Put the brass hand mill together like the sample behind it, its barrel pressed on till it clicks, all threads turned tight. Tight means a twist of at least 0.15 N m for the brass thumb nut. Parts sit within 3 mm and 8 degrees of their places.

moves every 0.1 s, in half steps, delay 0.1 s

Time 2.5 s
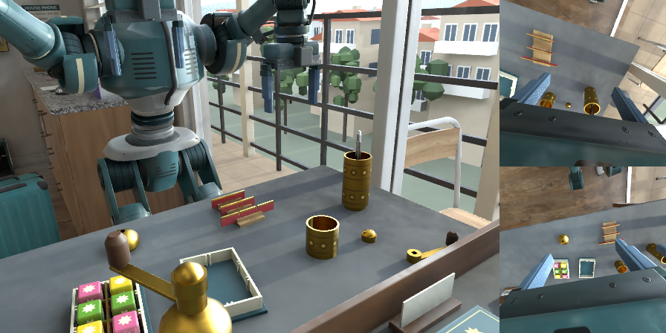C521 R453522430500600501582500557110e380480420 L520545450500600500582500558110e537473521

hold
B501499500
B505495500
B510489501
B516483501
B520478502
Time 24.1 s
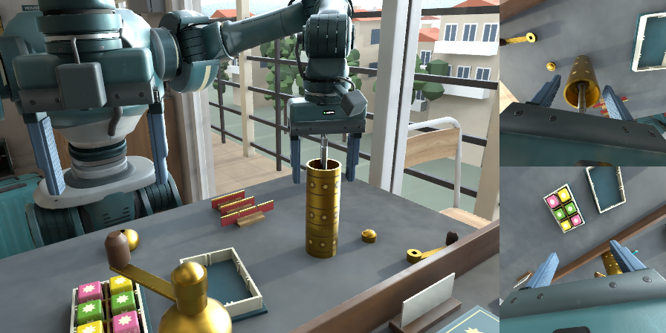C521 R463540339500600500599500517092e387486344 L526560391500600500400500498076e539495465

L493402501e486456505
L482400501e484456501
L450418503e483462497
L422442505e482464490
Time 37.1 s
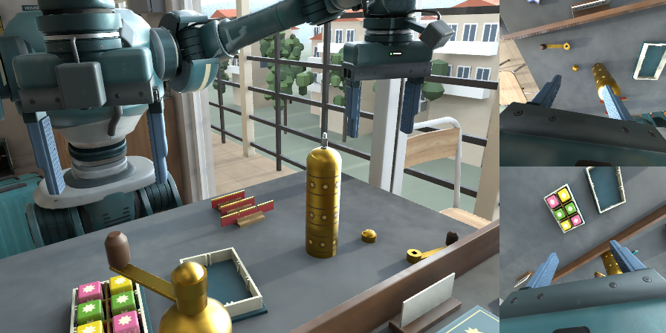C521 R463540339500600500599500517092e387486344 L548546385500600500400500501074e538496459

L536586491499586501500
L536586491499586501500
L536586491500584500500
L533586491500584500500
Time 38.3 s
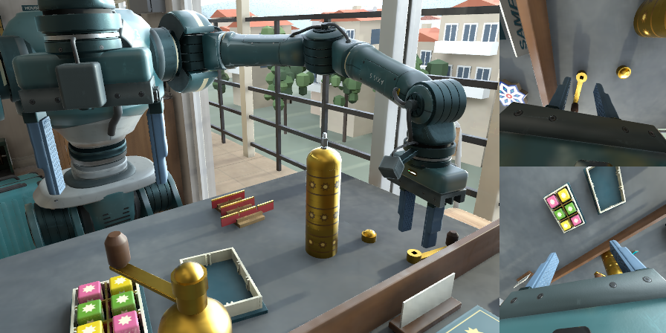C521 R463540339500600500599500517092e387486344 L563584381500600500465500594042e538517451

L497508497
L496518496
L496532496
L497538497
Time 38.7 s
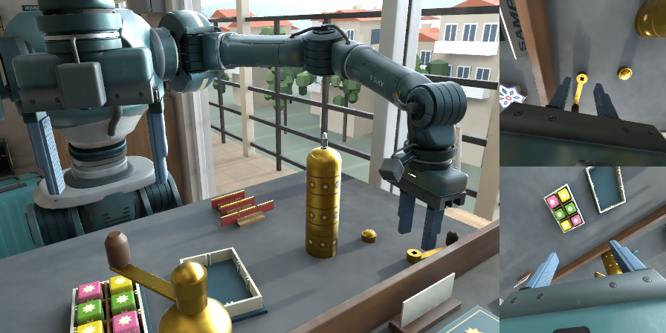C521 R463540339500600500599500517092e387486344 L562587381500600500465500594042e537519450

L499534499
L500524500
L500514500
hold
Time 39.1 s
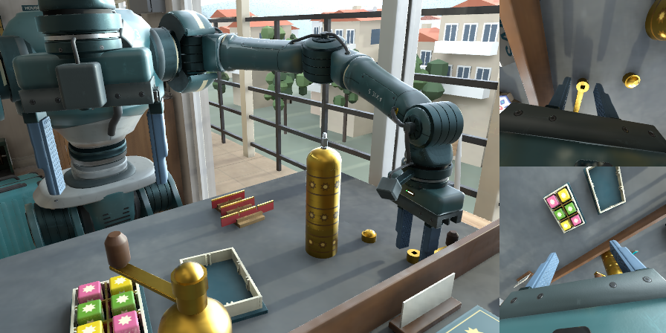C521 R463540339500600500599500517092e387486344 L562593381500600500465500594042e537521449

hold
hold
L500498500500500500468
hold
hold
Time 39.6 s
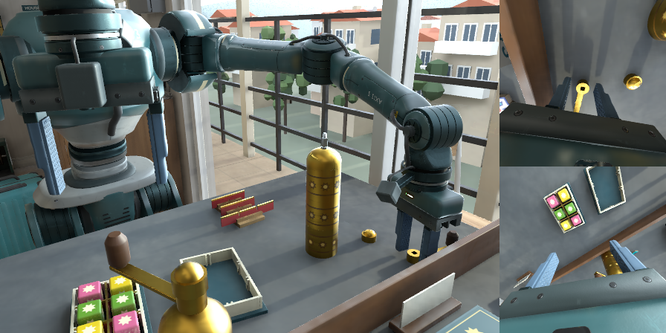C521 R463540339500600500599500517092e387486344 L562593380500600500465500594034e537521449

hold
hold
hold
L500494500
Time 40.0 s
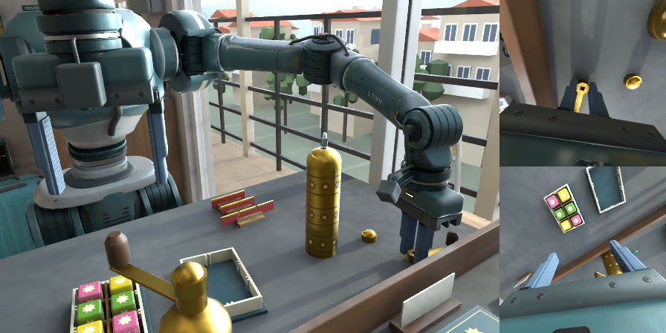C521 R463540339500600500599500517092e387486344 L562593380500600500465500594021e537521449

L500480500
L496456501500494500500e505468509
L489430505500486500500
L479410509500472500500
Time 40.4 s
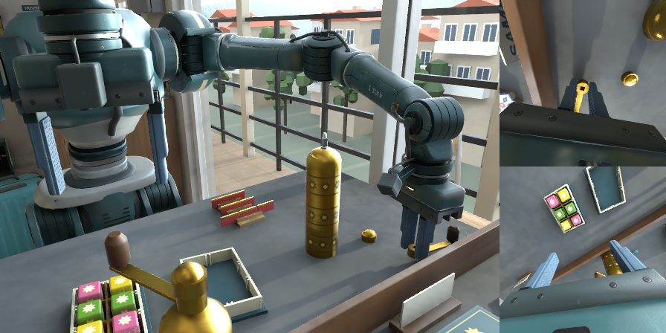C521 R463540339500600500599500517092e387486344 L562587381500600500462500593021e538516451

L466400516500454500500
L456400520501442499500
L450402523501434499500
L447404523500432500500
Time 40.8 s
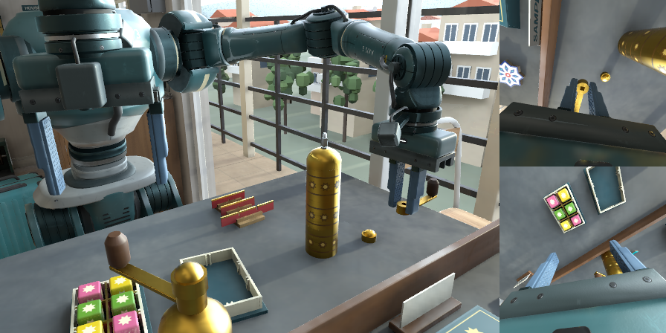C521 R463540339500600500599500517092e387486344 L554567384500600500434500575021e540505459

L447402525500430500500
L447402525500430500500
L447402523500430500500e491448522
L446406524501430501500e488448519
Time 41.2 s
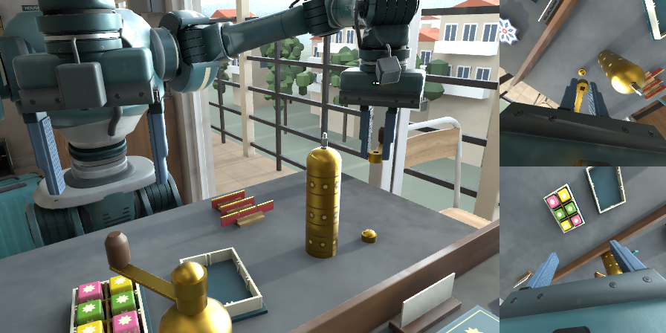C521 R463540339500600500599500517092e387486344 L543547390500600499406501534021e539495466

L441410525501430501500
L434436529500432500500
L428476532501438499500
L441512528503454500500
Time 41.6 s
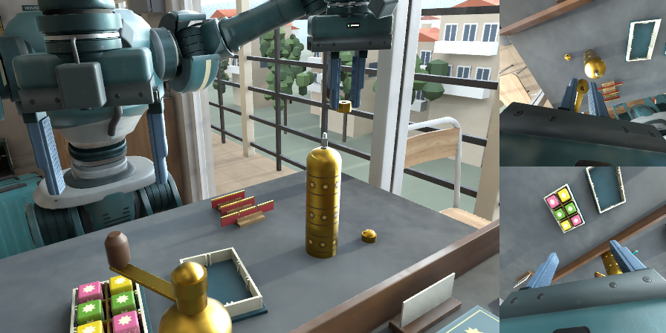C521 R463540339500600500599500517092e387486344 L530531395500600499401500486021e537487470

L468528516501476501500
L491526505
L500514500
hold
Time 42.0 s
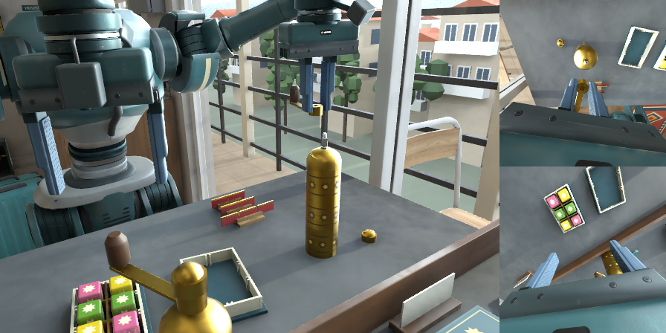C521 R463540339500600500599500517092e387486344 L524536399500600500404500470021e538489472

hold
hold
L503504489
L506506475500498500500
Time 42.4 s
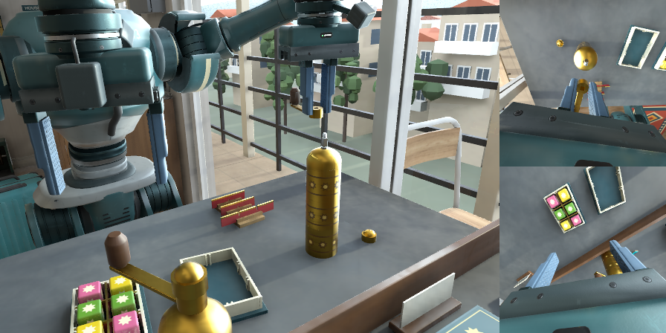C521 R463540340500600500599500517092e387486344 L524536398500600500404500470021e538489471

L511508465
L511512462500496500500
L506518475
L505522490
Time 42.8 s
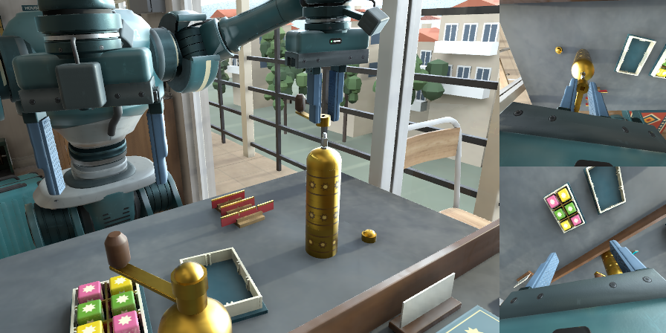C521 R463540339500600500599500517092e387486344 L526539391500600500405500468021e537490465

L503522500e501502501
L501522501
L499520501
L500522500
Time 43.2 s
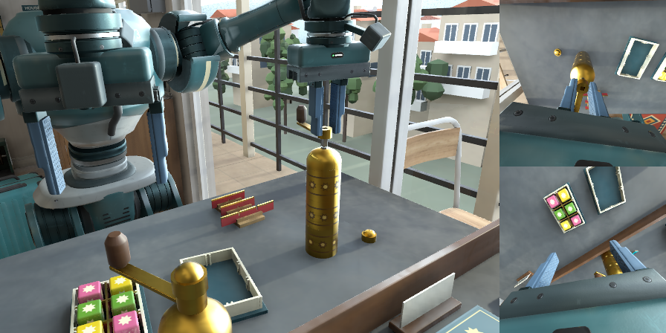C521 R463540339500600500599500517092e387486344 L526543391500600500405500468021e537490465

L500520500
L500518500
hold
hold
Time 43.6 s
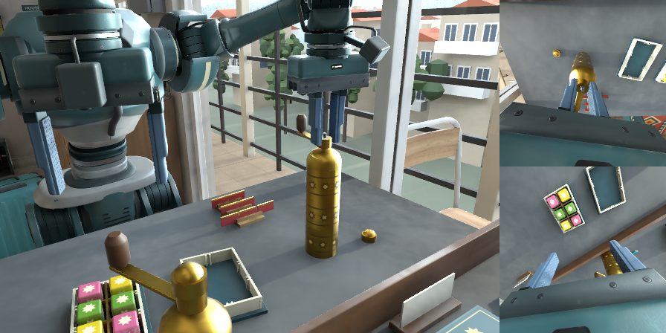C521 R463540340500600500599500517092e387486344 L527546391500600500405500468021e538492465

hold
L500508500500500500522
hold
hold
L500500500
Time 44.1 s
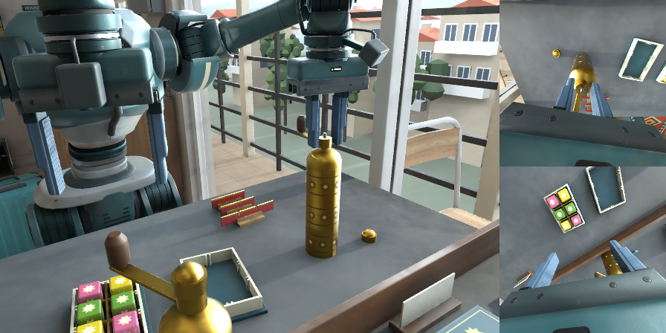C521 R463540339500600500599500517092e387486344 L527547391500600500405500468038e538492465

hold
hold
L500492500
L500482500
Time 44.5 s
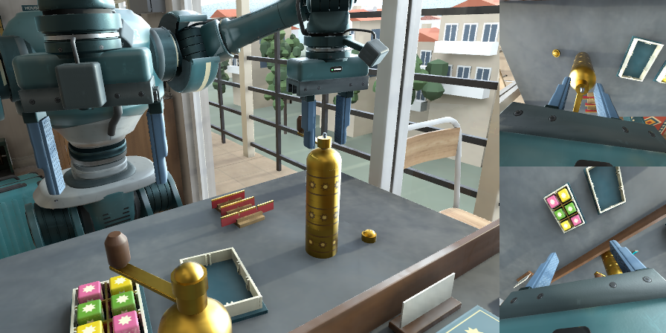C521 R463540339500600500599500517092e387486344 L526546391500600500405500468043e538492465

L501460499
L501436499500498500500
L513436505500482500500
L532458511501452499500
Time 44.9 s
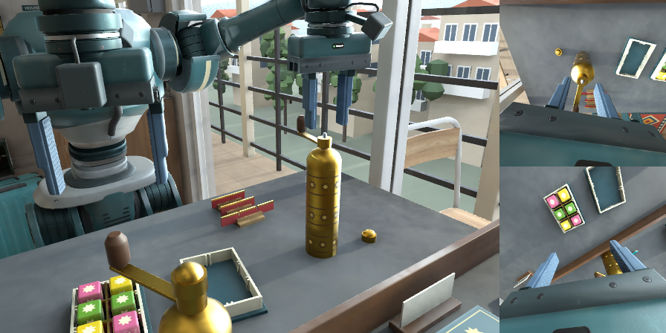C521 R463540339500600500599500517092e387486344 L527536391500600500407500464043e537488466

L546492514501430499500
L546520514500422500500e504500518
L541538514500420500500
L536546512500420500500
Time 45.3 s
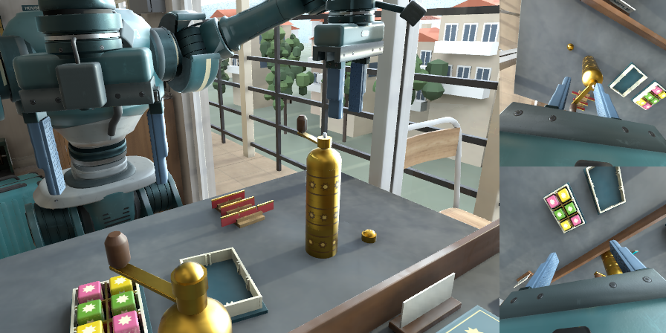C521 R463540339500600500599500517092e387486344 L536538394500600500438500422043e537488469

L535552511501420499500
L535554511501420499500
L535558511500422497500
L535568511500422497500e507518507
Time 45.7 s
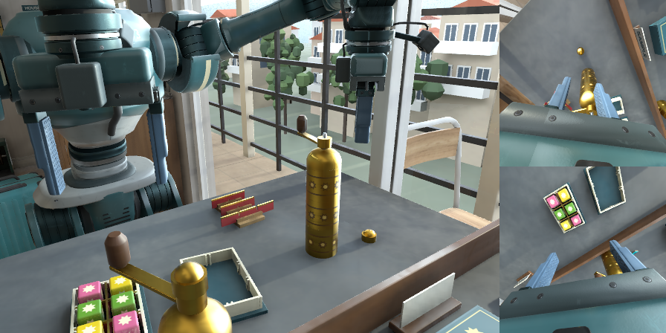C521 R463540339500600500599500517092e387486344 L544549396500600500490500400043e539492471

L529578511500432500500e507520504
L524584508500448500500
L514586506499466499500
L506588503500484497500
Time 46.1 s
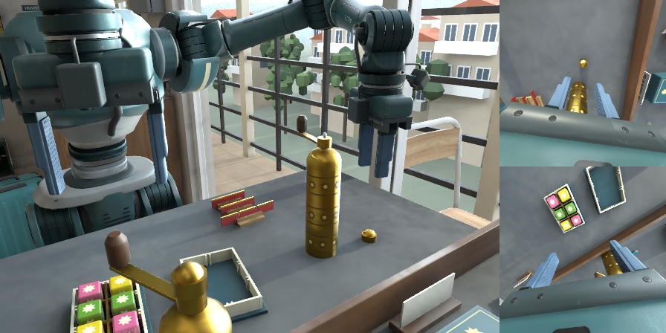C521 R463540339500600500599500517092e387486344 L549566398500600500529500404043e541497471

L501586501500496500500
L500584500500500500500
L500572500
L500550500
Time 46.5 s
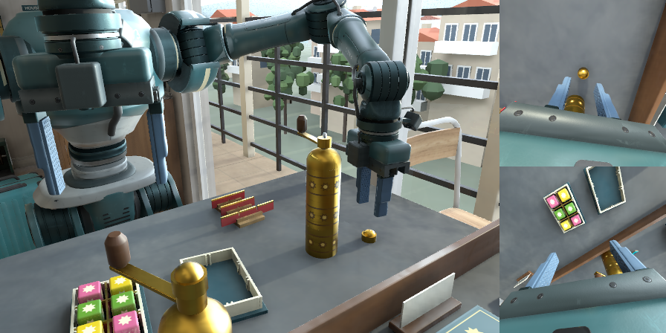C521 R463540339500600500599500517092e387486344 L549583398500600500532500405043e542504469

L500528500
hold
hold
hold
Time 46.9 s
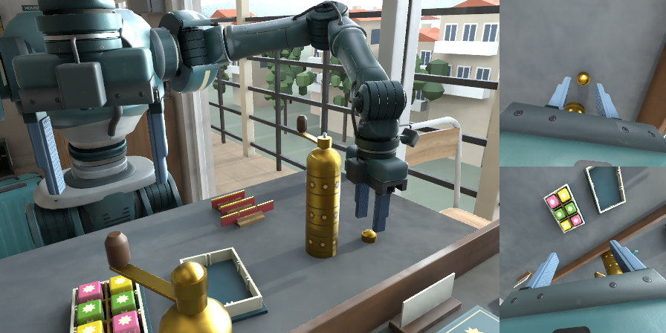C521 R463540339500600500599500517092e387486344 L549587398500600500531500405043e542506468

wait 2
L501508499
L501516499
L501528499
L500532500
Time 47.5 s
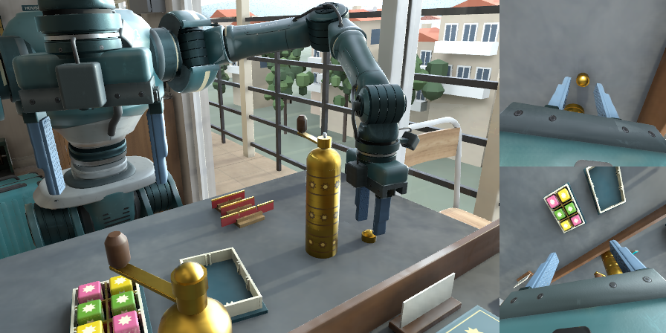C521 R463540339500600500599500517092e387486344 L549590397500600500532500405043e542507467

L500530500
L500522500
L500512500
hold
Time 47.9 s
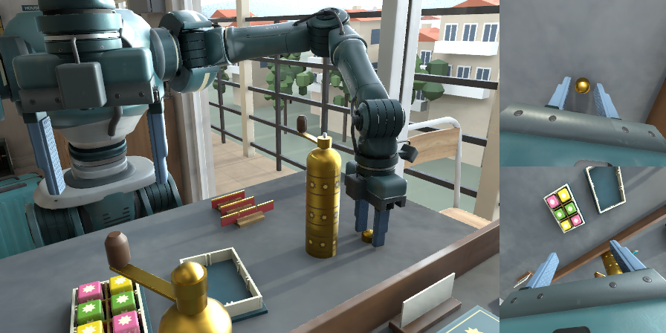C521 R463540339500600500599500517092e387486344 L549594398500600500531500405043e542509466

hold
hold
L499500499
L499500499500500500469
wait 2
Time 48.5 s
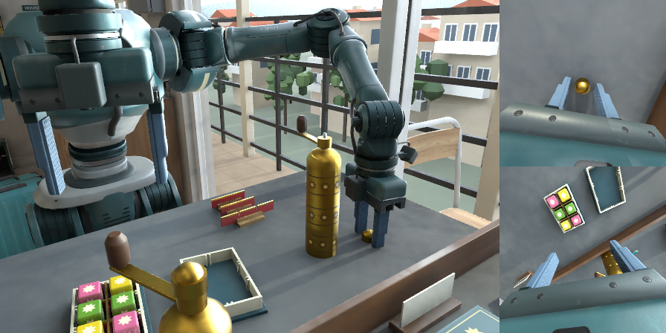C521 R463540339500600500599500517092e387486344 L549594397500600500531500405037e542509466

hold
hold
hold
R501500501 L500498500e499492499
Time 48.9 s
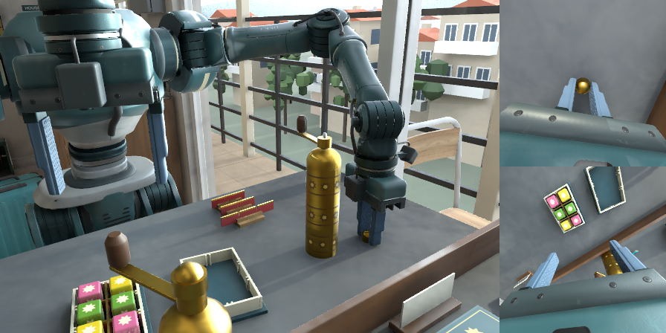C521 R463540339500600500599500517092e387486344 L549594397500600500531500405025e542509466

R508504509507506502500 L500486500
R521512522518514502500 L500470500
R541526541534524501500 L500444500
R561534558548534501500 L500418500
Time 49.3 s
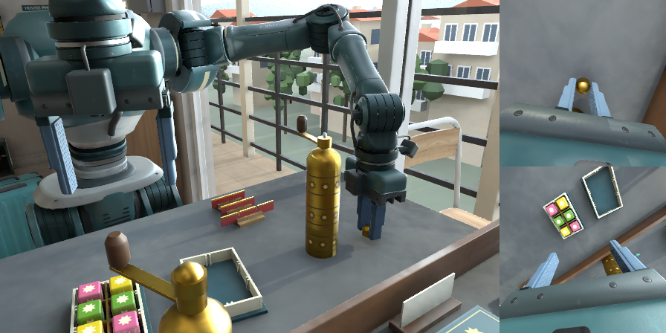C521 R467542344500599513600499507092e392489344 L549588397500600500531500405025e542506467

R574540570558542497500 L499400499
R583542576561548492500 L499392499
R588542576563548488500e530570494 L497388497501498501500
R590540575563548482500 L492390494501494501500
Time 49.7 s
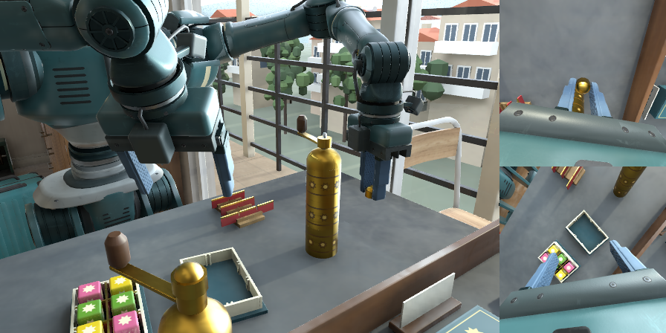C521 R484551359513585551597500475092e402503343 L549566397500600500532500405025e541498471

R593538572562548475500 L480394491500484500500e484450498
R593538569559550469500 L466398485500474500500
R593536566555550465500 L451402480500462500500
R592536562551548460500 L441410476500454500500
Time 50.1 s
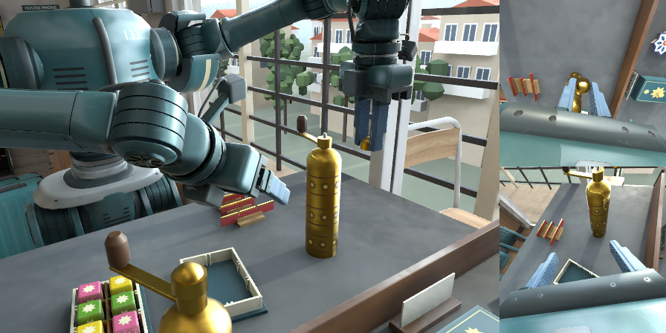C521 R503558374548552570582500443092e401522341 L542545395500600500548500412025e537488470

R581540553544542462500 L436416473501450499500
R564546541532536467500 L432424471501450499500
R539542524518524478500 L430456470500454500500
R515534510506510489500 L436494473500462500500
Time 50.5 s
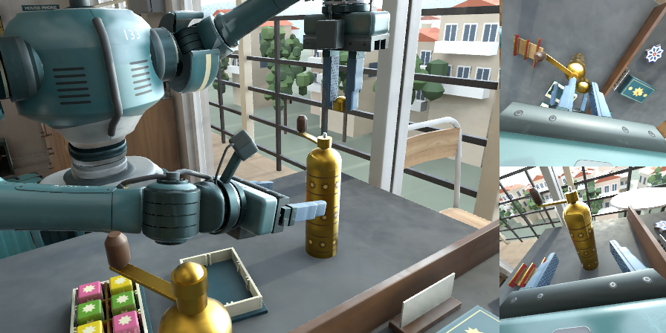C521 R516567383573522564566501425092e401544346 L528530389501600500575500434025e532479464

R503520500 L459522483500476500500
L485528492
R500500500500500500500 L500520500
hold
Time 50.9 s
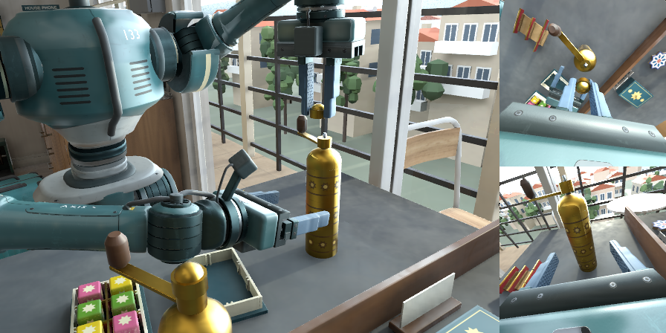C521 R516569383574521564565500424092e401547347 L523535387500600500582500442025e531479461

R500500500
hold
R501500501
R510500510
R519500520
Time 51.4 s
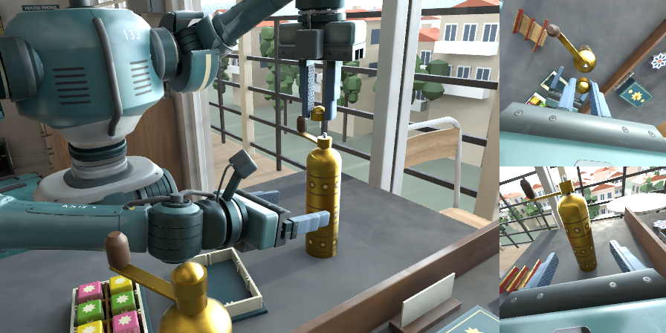C521 R517569383574521564565500424092e402547348 L523535387500600500582500442025e531479461

R534500536e535494514
R547500547
R554500551
R552500547
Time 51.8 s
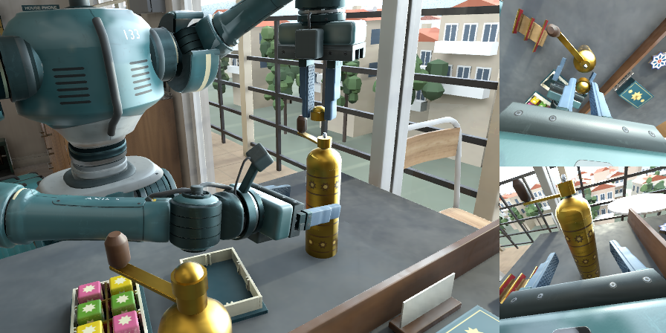C521 R524569391574521564565500424092e411546352 L523535387500600500582500442025e531479461

R544500535
R532500525
R515500513
hold
